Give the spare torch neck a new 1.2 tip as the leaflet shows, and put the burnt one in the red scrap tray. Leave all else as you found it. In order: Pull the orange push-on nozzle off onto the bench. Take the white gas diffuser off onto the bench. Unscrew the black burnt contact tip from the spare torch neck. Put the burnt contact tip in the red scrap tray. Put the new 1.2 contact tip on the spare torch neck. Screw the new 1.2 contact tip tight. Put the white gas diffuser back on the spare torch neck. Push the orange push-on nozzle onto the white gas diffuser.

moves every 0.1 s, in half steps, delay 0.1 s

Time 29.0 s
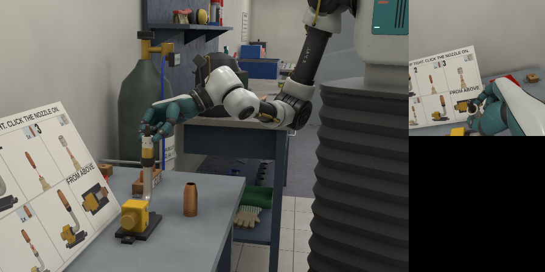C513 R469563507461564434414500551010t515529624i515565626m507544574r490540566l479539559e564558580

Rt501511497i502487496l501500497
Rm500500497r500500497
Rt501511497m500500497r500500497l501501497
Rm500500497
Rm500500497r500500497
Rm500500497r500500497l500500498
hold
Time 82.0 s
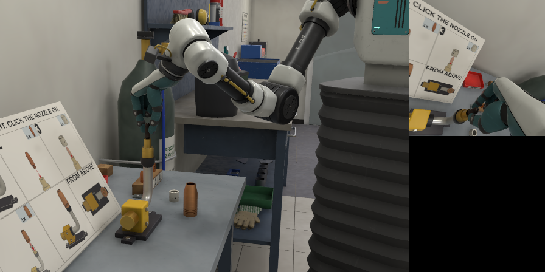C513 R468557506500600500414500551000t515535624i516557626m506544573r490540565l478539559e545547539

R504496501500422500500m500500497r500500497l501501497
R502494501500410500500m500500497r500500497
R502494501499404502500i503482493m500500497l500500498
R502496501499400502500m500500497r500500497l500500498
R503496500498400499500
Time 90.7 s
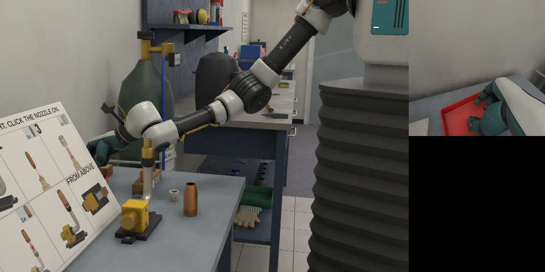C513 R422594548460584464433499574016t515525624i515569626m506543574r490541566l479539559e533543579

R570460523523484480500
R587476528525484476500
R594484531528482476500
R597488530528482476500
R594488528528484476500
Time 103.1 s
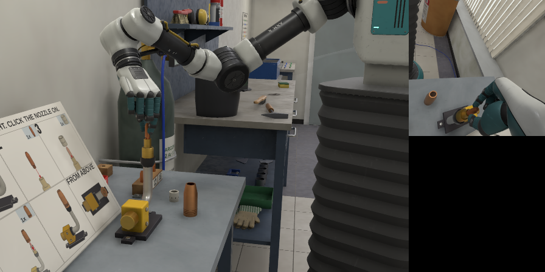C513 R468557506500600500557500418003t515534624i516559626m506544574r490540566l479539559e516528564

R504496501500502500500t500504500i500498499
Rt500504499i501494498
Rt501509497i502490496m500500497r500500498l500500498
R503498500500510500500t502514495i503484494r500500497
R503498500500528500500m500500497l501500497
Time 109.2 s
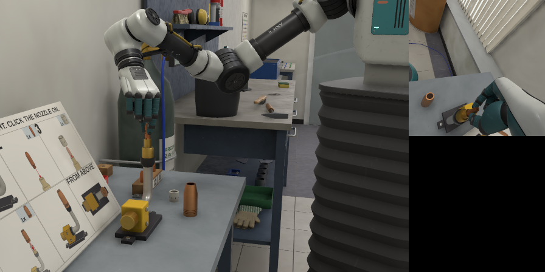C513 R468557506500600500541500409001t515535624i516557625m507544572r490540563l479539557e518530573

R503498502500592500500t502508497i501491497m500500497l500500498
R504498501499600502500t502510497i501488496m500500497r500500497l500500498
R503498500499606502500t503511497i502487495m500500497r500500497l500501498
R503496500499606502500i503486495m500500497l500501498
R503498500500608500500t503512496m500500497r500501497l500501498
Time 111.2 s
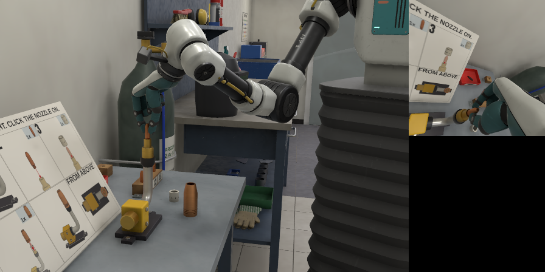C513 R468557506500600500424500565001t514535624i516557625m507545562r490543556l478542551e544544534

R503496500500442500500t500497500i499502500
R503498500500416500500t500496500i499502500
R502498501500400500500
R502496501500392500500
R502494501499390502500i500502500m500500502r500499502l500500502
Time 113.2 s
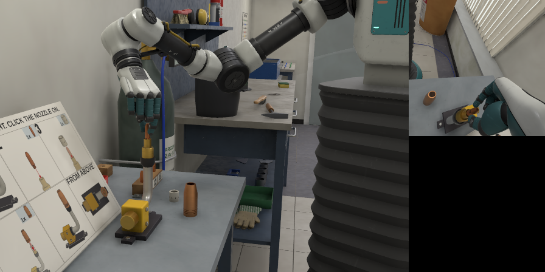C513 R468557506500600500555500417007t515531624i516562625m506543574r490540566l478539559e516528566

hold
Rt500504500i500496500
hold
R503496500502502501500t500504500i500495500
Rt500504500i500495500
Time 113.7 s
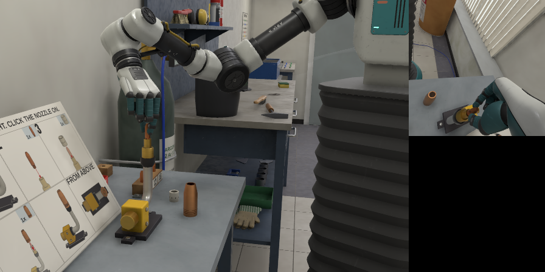C513 R468557506500600500555500416002t515534624i516559626m506543574r490540566l478539559e516528565

Rt500501500i500498500
Rt501506498i501494498m500500499r500500499l501500499
R503498502500510500500t501511496i502490495m500500497r500500497l501500497
R503498502500526500500t501512496i502488495
R503496502500550500500t501513496i502487496m500500497r500500497
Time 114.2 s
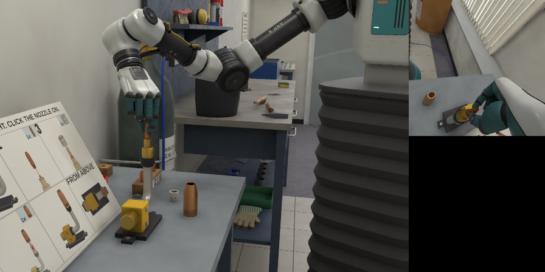C513 R468557506500600501547500412000t514536624i516557625m506544572r490540563l479539557e517529568

R503496502499572502500t502513496i502487496m500500497r500500497l501501498
R503496502499588502500m500500497l501501498
R504498501500596500500i502486495m500500497r500500497l501501498
R503498500500602500500t503513496m500500497r500501497l500500498
R503498500499606502500
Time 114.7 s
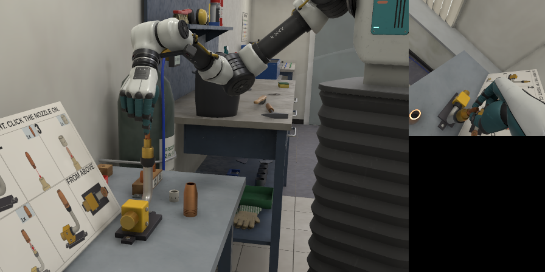C513 R468557506501600501474501404000t514536624i516557626m506544568r490540559l479540554e524534584

R503498500499610502500m500500497r500501497l500500498
R503498500502610501500
R503498500502610501500m500500497r500501498l500501499
R504498498502610501500
R504498498503608500500
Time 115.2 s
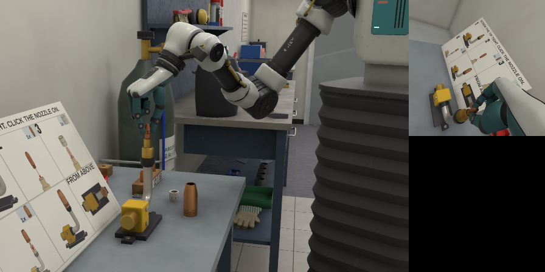C513 R468557506500600499406500467000t514536624i516557625m506544564r490542557l478541552e540549564

R503498500503610500500t504514495m500501499r499501499l500501499
R503498500503606500500
R504498498503598500500
R502498497503582500500
R502498497503562500500
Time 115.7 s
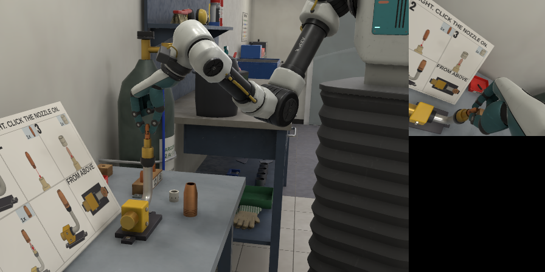C513 R468557506500600499414500551000t514535624i516557625m506545563r489542556l478542551e545547538

R504496498503540500500
hold
hold
R503496500500502500500
hold
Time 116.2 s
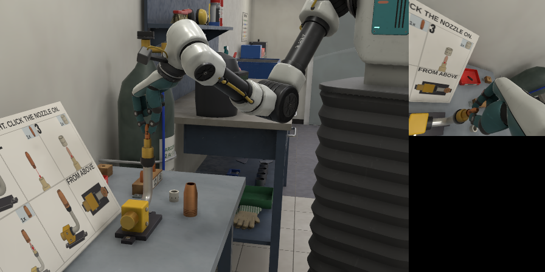C513 R468557506500600500425500566000t514535624i516557625m506545563r489542556l478542551e544544534

R501496498500500500500t505512496i502490496r500501500
Rt502506498i501495498
Rt499500500i500499500r500499500
R503498500500484500500t500498500i500502500r500499500
R503498500500456500500t500496500i499504500
R503498500500428500500
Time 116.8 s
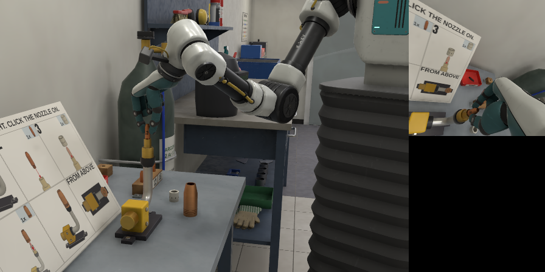C513 R468557506500600500417500555004t513533624i516559625m506545563r490542556l478542551e545546537

R503496500500406500500
R503496502500396500500t501499500i500502500m500500503r500498502l500499501
R503496502499392502500m500498507r500499506l501498505
R502496501497392500500m500499504r500499505l500499504
R503496500498392499500t501500500m500498505l500499503
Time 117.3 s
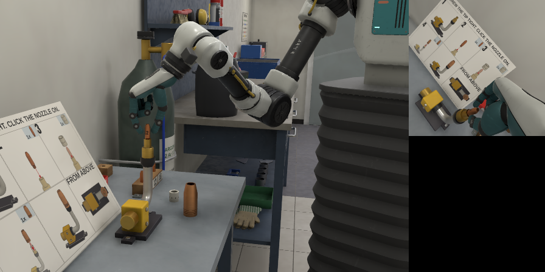C513 R468557506500600501405500469007t514531624i516563625m507543568r490540561l478540554e541550562

R504496498498392499500m500499504r500500502l501498503
R504496498498392499500r500500502l501498503
R504494498498392499500r500500502
R503494500498394499500m500501502r500500502l501500502
R501496498498396499500r500500502
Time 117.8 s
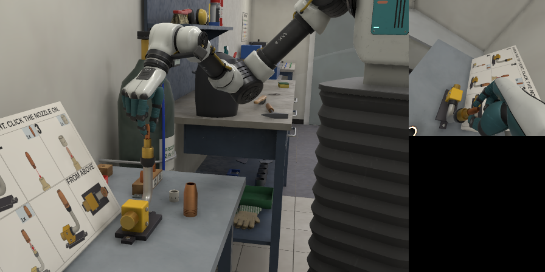C513 R468557506499600501470501405007t515531624i516563625m507542572r490540563l479538558e525535584

R501496498498396499500r500500502l500501501
R501496498498400499500m500501501r500500502l500501501
R501494498498412499500
R501494498500432497500
R504496498500462497500
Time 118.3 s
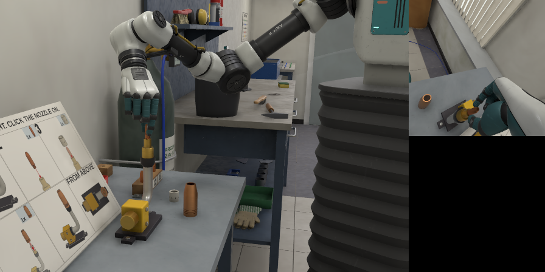C513 R468557506500600500548500412007t515531624i516563625m507544574r490540566l479539559e517529568

R504496501500488500500
hold
hold
hold
Rt500502500i500496500
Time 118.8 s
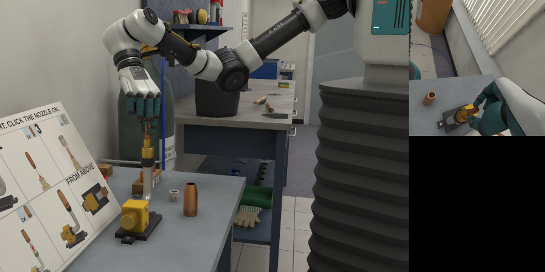C513 R468557506500600500553500415007t515531624i516563625m507544574r490540566l479539560e517528567

Rt500504500i500495500
Ri500495500
Rt500503500i501495500
R503496500500502500500t500499500i500498499
R502498501500504500500t500504499i501494498r500500499
R503498502500516500500t501510497i502489496m500500497r500500497l500500497
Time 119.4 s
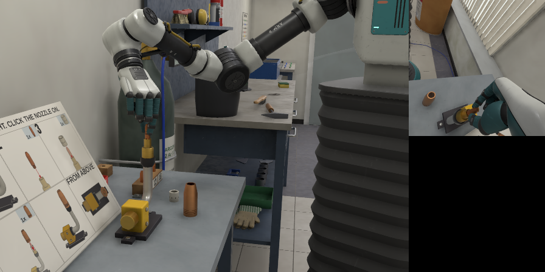C513 R468557506500600500552500414003t515533624i516558626m507544574r490540566l479539560e517529567

R503496502502534501500t501514496i502486495l501500497
R503496502502558501500m500500497r500500497
R503496502500578500500t502513496i502486495m500500497r500500497l501501497
R503496502499592502500m500500497
R502498501499598502500t503512496m500500497r500500497
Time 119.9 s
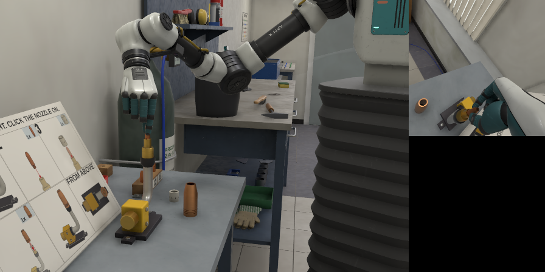C513 R468557506501600501509500400000t514536624i516557625m507544570r490540562l479540555e521532581

R503498500500604500500m500500497r500501497l500500498
R503498500500606500500
R503498500502608501500m500500497r500501497l500500498
R503498500502608501500
R503498500502608501500m500500497r500501498l500501498
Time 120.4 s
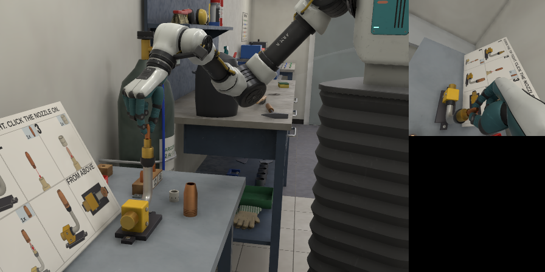C513 R468557506501600500425500433000t514536624i516557625m507544566r490541558l479540553e535546573

R503498500502608501500
R504498498503608500500
R504498498503606500500m500501499r499501499l500501500
R504498498503600500500
R504496498503592500500
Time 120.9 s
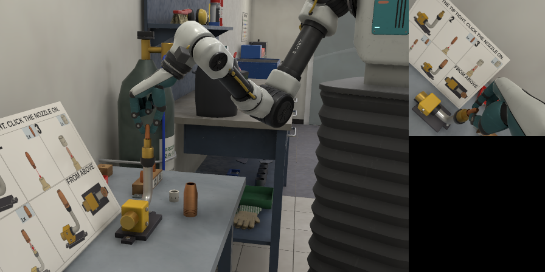C513 R468557506500600499402501522001t514535624i516556625m507545563r490542556l478541551e545549544

R504496498503572500500t504514495i502488495
R504496498503554500500
R504496498503530500500
R504496498500512500500
R503496500500502500500
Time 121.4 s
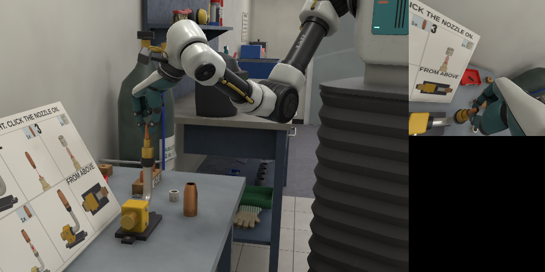C513 R468557506500600500424500565001t514535624i516557625m507545563r489543556l478542551e544544534

R503496500
Rt504510497i502490497
Rt502504499i501496499
R503496500500496500500t500499500i500501500
R503496500500474500500t500497500i499503500
R503498500500446500500t500497500
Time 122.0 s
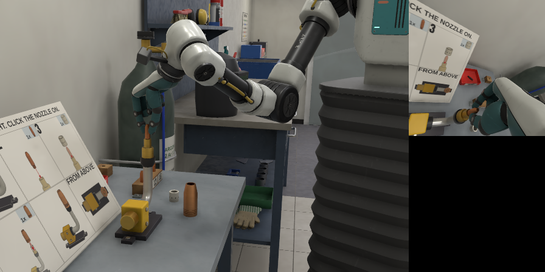C513 R468557506500600500423500564003t514534624i516558626m507545563r489543556l478542551e544545535

R502498501500418500500
R503496502500402500500t500499500i500502500m500500501r500500501
R503494502499396502500t501500500i500502500m500498503r500500503l501498502
R503496500499394502500t501499501i500502500m500499503r500499503l500499503
R503496500500394500500m499499507r500498507l501498506
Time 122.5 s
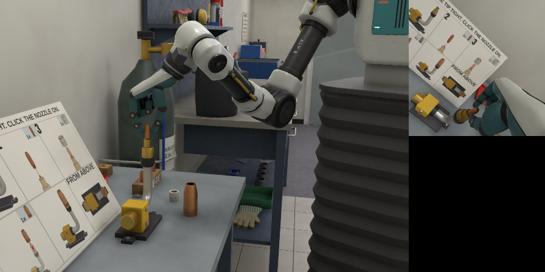C513 R468557506500600500400500491006t514532624i516561625m507544565r490542558l478541552e543550557

R503496500498392499500m499500504l500500504
R503496500498392499500r500500504l500500502
R504496498498394499500m500500502r500500502l500500502
R504496498498394499500r500500502
R501496498497392498500m500500502
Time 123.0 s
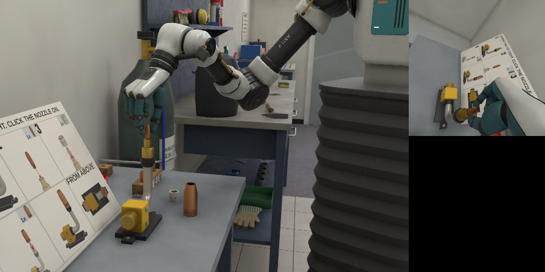C513 R468558506499600501449501414007t514531625i516562625m506544570r490541564l478540557e527538583

R500494500497394498500m500500502l501500501
R501494498498396499500m500500502
R502494497498404499500m500500502
R502496497498420499500m500500502l500499501
R503496500500450500500
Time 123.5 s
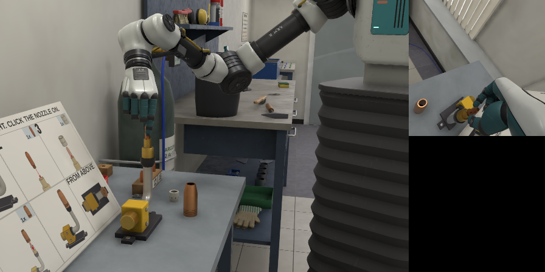C513 R468557506500600500536500407007t514531625i516562625m506543573r490541566l479540559e518530571

hold
hold
hold
R503496500500500500500
hold
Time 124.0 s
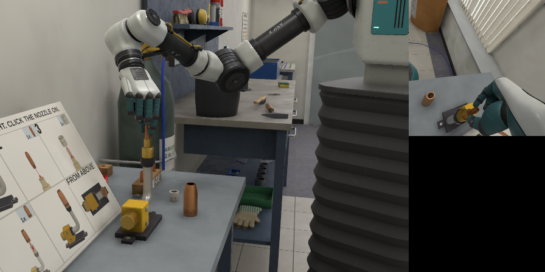C513 R468557506500600500549500413007t514531625i516562625m506543574r490541566l478539560e517529568

Rt500506500i500495500
hold
Rt500506500i500495500
R503496502500502500500t501501499i501494500
Rt501506498i501495498
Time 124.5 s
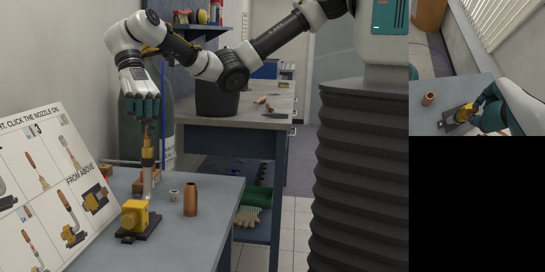C513 R468557506500600500549500413002t514534625i516559626m506543574r490541566l478539560e517529568

Rt502512496i502490496m500500497r500500498l501501498
R502498501500508500500t502517495i503485494r500500497
R503496500500522500500m500500497l501501497
R504496501500542500500m500500497r500500497
R504496501500564500500t502514495m500500497r500500497l501500498
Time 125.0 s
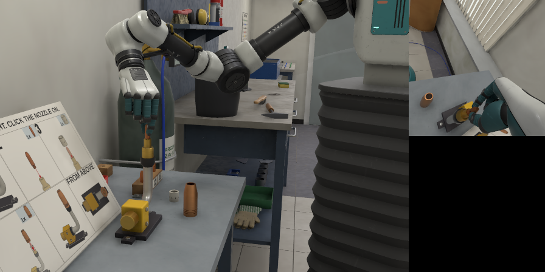C513 R468557506500600500539500408000t515536625i517557626m506543571r490541563l479540557e518530573

R503496502500584500500m500500497l500500498
R504498501500598500500m500500497r500500497l500500498
R503498500500602500500
R503498500500606500500t505514495i501486494m500500497r500501497l500501498
R503498500502606501500
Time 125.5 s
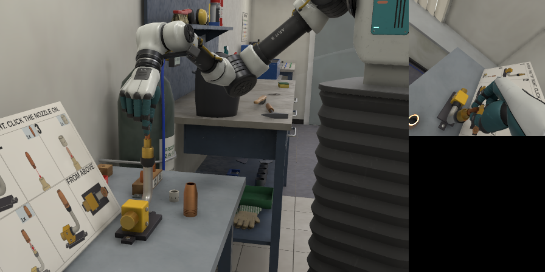C513 R468557506501600500462500407000t513537624i517557626m506544567r490540559l479540554e527538584

R503496500502606501500m500500497r500501498l500501498
R503496500502606501500
R501496498502608501500
R503496500503608500500m500501499r500501499l500501499
R504496498503606500500
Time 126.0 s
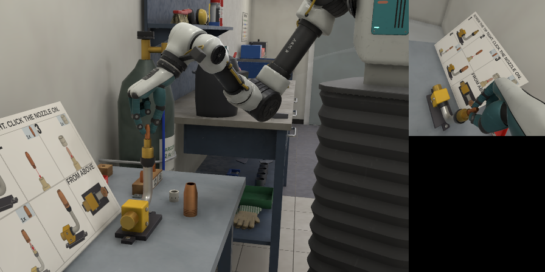C513 R468558506501600499403500477000t514536624i516557625m506544564r490541557l478541552e543550557

R504496498504602501500
R504496498504596501500
R502496497503582500500
R501496498501562498500
R503496500501542498500
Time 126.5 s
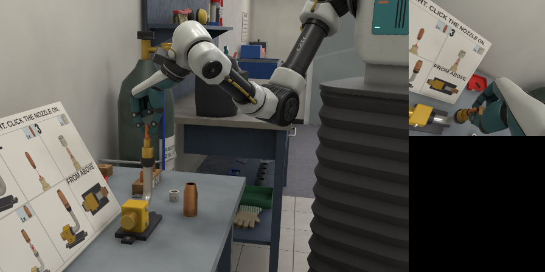C513 R468558506500600499417500555000t513536624i516557625m507545563r490542556l478542551e545546536

R503496500503520500500
hold
R503496500500500500500t506515495i502488496r500501499
hold
hold
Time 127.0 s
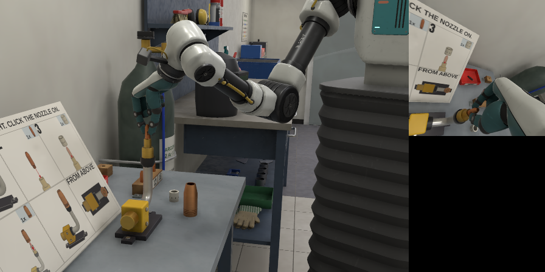C513 R468558506500600500425500566000t514536624i517557625m507545563r490543556l478542551e544545535

Rt503509498i500493498
R501496498501494498500t500501500i500499500
R501496498501466498500t500498500i500502500r500499500
R503498500500434500500t500496500i500504500
R504498501500406500500
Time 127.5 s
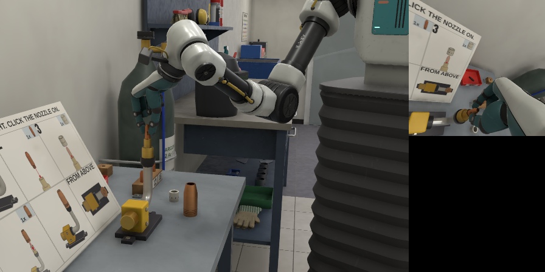C513 R468558506500600500416500553003t513533625i516558626m507545563r490543556l478542551e545547539

R504496501500388500500
R502494501499384502500t501499500m500500503r500498502l501498502
R503496500499386502500i499501500m500500505r500499506l500499503
R504496498498390499500m500497506r500499505l501498506
R504496498498392499500t501500500i499501500m500499506l500500504
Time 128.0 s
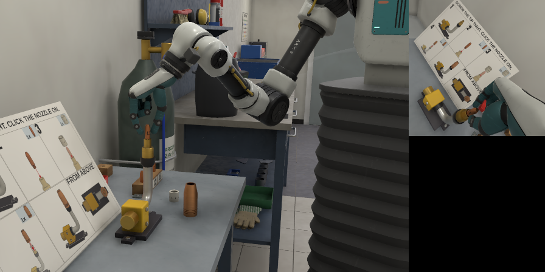C513 R468558506499600501408500461007t514531625i516562626m507544566r490541560l478541553e538548568

R504496498498392499500m500501504r500500502
R504496498498392499500m500501504r500500502l500500502
R503496500500394497500
R501496498498396499500r500500502
R501496498497394498500m500500502r500500502l500500501
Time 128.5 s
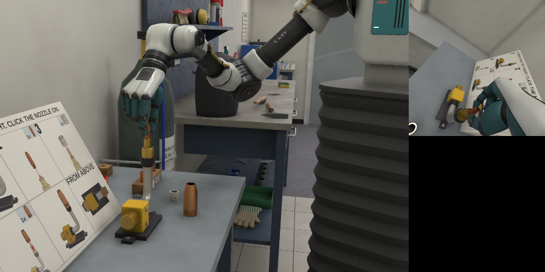C513 R468558506499600502479501402007t515531625i515563626m507543573r490541563l478540558e523534583

R501494498497402498500
R501494498498414499500r500500502
R503494500500446500500l501499501
R504496498501476498500
hold
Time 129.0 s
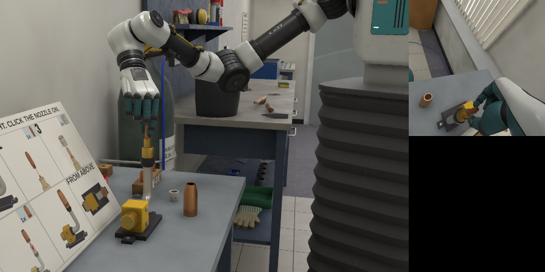C513 R468557506500600500546500411007t515531625i515563626m507543574r490541566l479539559e517529569

R503496502500500500500
hold
hold
Rt500505500i501494500
Rt500506500
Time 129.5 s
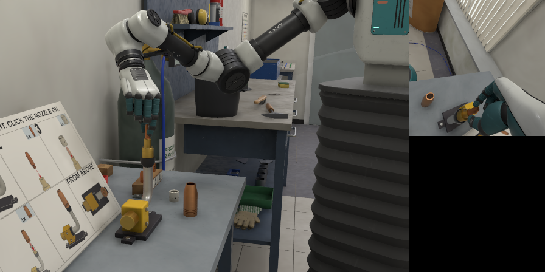C513 R468557506500600500547500411007t515531625i515563626m507543574r490541566l479539560e517529569

Ri501494500
R503496500500502500500t500503500i500498500
Rt501506498i501493498m500500499
R503496500500504500500t501511496i502488496m500500497r500500497l500500498
R503496500500516500500t502515494i503484493
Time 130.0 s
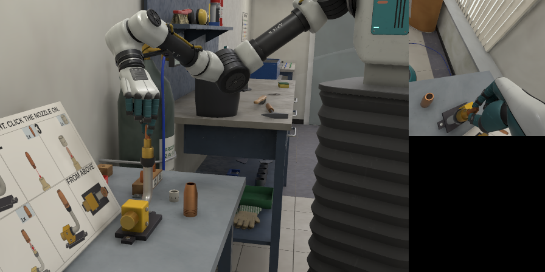C513 R468557506500600500546500411001t515535625i516558626m507544574r490541566l479539560e517529569

R504496501500532500500t501515495i502485494m500500497l501500497
R503496502502554501500t501516495i502485495m500500497r500500497l501501497
R503496502502574501500i502485495m500500497
R502496501499590502500m500500497r500500497l500500498
R503498500499598502500i503484494m500500497r499500497l500500498
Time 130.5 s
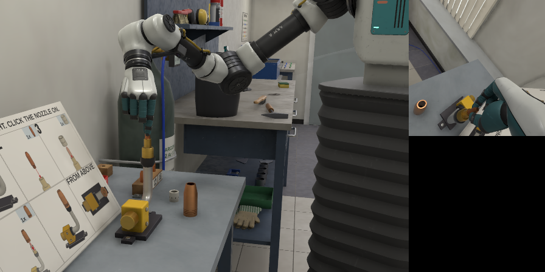C513 R468557506500600501503501400000t514536624i516557626m507544569r491540561l479540555e522533582

R503498500500602500500
R503498500500602500500t503515495m500500497r500501497l500501498
R503498500500602500500
R503498500502602501500m500500497r500501498l500501498
R503498500502602501500
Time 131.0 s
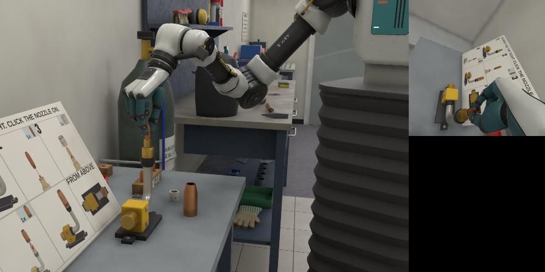C513 R468558506500600499423500436000t514536624i517557626m507544565r490541557l479541553e536546573

R503498500503602500500
R503498500503596500500m500501499r500501499l500501499
R504498498503586500500
R503498500503568500500
R503496500501548498500
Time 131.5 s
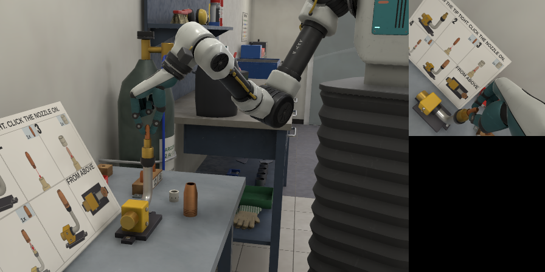C513 R468558506499600499401500513000t514536625i517557626m507545563r490542556l478542551e546550547

R503496500501526498500
hold
Rt505515495r499501500
hold
Rt503512496i501489496r500501500
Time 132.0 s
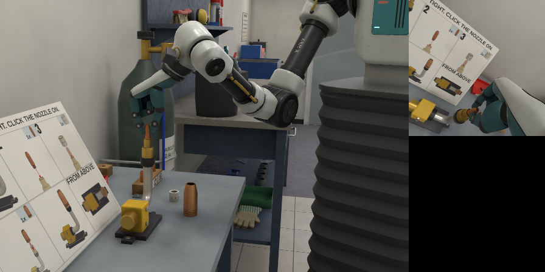C513 R468558506500600500404500529000t514536625i517557626m507545563r490543556l478542551e546549543

Rt500504499i500496499r501500500
Rt499499500i500501500
Rt499497500i500503500r500499500
R503498500t500495500i500505500
Rt501493499i499507499m500498503r500498503l500498504
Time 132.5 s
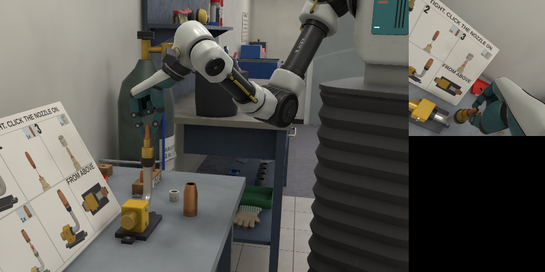C513 R468558506500600500404500529005t514533625i516560626m507545563r490542556l478542551e546549543

Rt501496500m500499507r500498506l500499503
Ri499503500m499500506r500500505l501498506
Rt501501500m499500504r500500503l500499503
Ri500499500m500500502r500500502l500500503
Rm500500502r499500502l500500502
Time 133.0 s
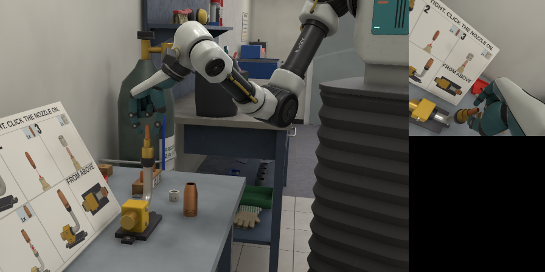C513 R468558506500600500404500529010t515529624i515565626m506543570r491541562l478540557e546549543

R506496509m500500502
R508496516m500500502r500500502
Rm500500502r500500502l500500501
Rm500500502
Rm500500502r500500502
Rl501499501
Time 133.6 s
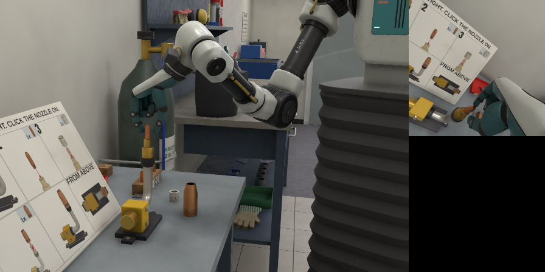C513 R469558508500600500404500529010t515529624i516565625m506543573r490541565l478540559e546550545

hold
Rt500496501i500506501m499500505
Rt499483502i501518502m499504521
Rt500469501i504530501m498526543
Rt500464498i508534498m498548544
Rt501474497i506524497m501559529
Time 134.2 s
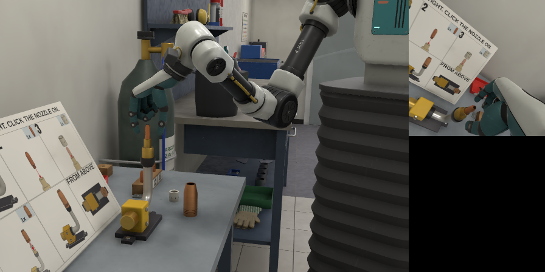C513 R469558508500600500404500529049t515508626i518588627m504554607r490541566l479539560e546550545

Rt500486497i504512497m502538509
Rm502520501
Rm501506499
R503496502499498502500t500506501i501495500m500494499
R502498504485490504500t500511501i501489500m500489499
